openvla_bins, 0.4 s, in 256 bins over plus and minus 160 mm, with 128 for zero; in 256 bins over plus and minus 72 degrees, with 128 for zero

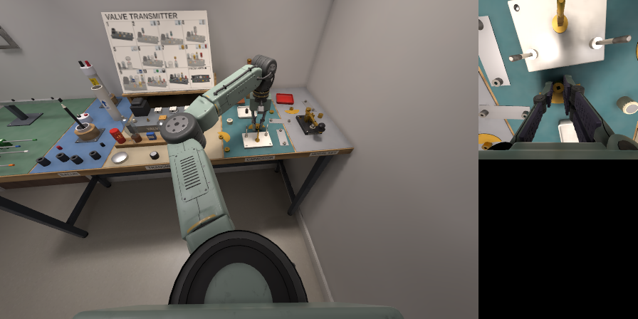R 85 -158 737, 1 64 77, -100 -4 4, 18. Base. Camera 484, 0 -64 -76

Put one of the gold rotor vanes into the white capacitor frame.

128 108 99 134 129 129 0 128 128 128
